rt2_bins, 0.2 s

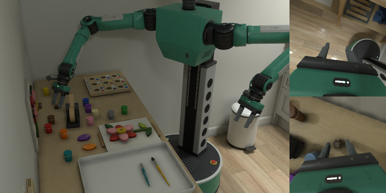R 695 -439 26, 43 1 -90, 2 -100 0, 52. L 296 512 123, 39 -14 -91, -34 -94 0, 56. Base. Camera 1549 1015 936, -66 -59 -47, -67 74 1

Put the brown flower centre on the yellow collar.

0 130 128 123 128 128 128 135 128 128 128 128 128 128 126 128 128 128
